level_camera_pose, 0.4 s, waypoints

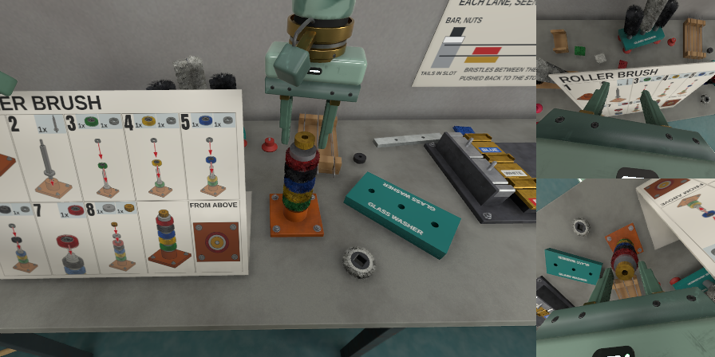R 54 217 298, -1 100 0, -98 -1 19, 44. L -316 113 262, 16 84 51, 96 0 -29, 55. Base. Head 0 46. Camera 417, 0 72 70, 100 0 0
R514554324499600500402499519044 L421528316516584551596500471055 B500500500 E500500

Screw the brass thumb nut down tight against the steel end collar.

R513554324499600500400499498027 E499500
